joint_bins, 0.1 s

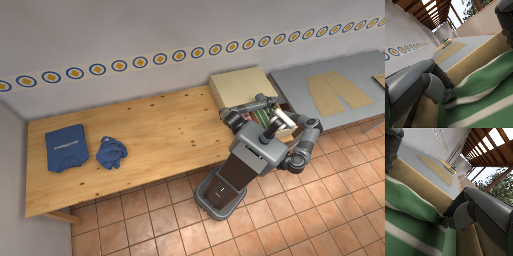R joints 98 16 -119 78 -127 73 -49, 602 -29 868, 30 -15 -94, 83 -45 34, 0, tips 14 34 124, 24 48 124, 6 53 126, -13 47 121. L joints 26 30 -31 85 37 -36 3, 695 138 872, 30 -18 -94, -82 46 -35, 2, tips 15 -32 124, 24 -50 125, 6 -51 127, -13 -49 121. Torso joints 697. Base. Camera -684 2 2379, 41 28 -87, 67 -74 8

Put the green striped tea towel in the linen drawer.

129 129 128 129 129 128 127 0 128 128 128 128 128 128 128 128 128 128 128 128 129 129 128 129 128 126 129 0 128 128 128 128 128 128 128 128 128 128 128 128 128 128 128 128
